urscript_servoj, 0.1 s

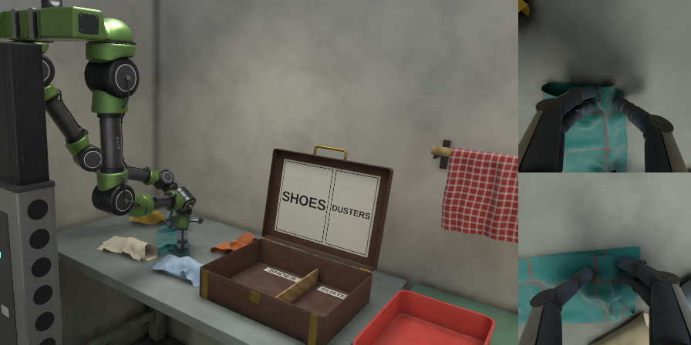R joints -4 -6 89 32 -55 126, 459 -147 798, 0 0 -100, -69 -72 0, 36, tips 0 -26 145, 12 27 146, -12 27 146. L joints -17 23 52 32 -45 128, 605 20 798, 0 0 -100, 62 -79 1, 22, tips 0 20 145, 12 -19 146, -12 -20 146. Torso joints 737. Base. Camera -783 -1378 1532, 80 56 -23, 58 -81 5
servoj([-0.0691, -0.1132, 1.5587, 0.5527, -0.9672, 2.1995]) # right
rq_move(182) # right
set_thumb([0.000, -0.026, 0.145]) # right
set_index([0.012, 0.027, 0.146]) # right
set_middle([-0.012, 0.027, 0.146]) # right
servoj([-0.2916, 0.3995, 0.9025, 0.5612, -0.7788, 2.2260]) # left
rq_move(211) # left
set_thumb([0.000, 0.020, 0.145]) # left
set_index([0.012, -0.019, 0.146]) # left
set_middle([-0.012, -0.020, 0.146]) # left
set_torso([0.737])
set_base([0.000, 0.000, 0.0000])

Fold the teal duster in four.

servoj([-0.0563, -0.0843, 1.5256, 0.5623, -0.9693, 2.1819]) # right
rq_move(206) # right
set_thumb([0.000, -0.020, 0.143]) # right
set_index([0.012, 0.021, 0.146]) # right
set_middle([-0.012, 0.022, 0.145]) # right
servoj([-0.2894, 0.4324, 0.8427, 0.5788, -0.7556, 2.2011]) # left
rq_move(209) # left
set_index([0.012, -0.020, 0.146]) # left
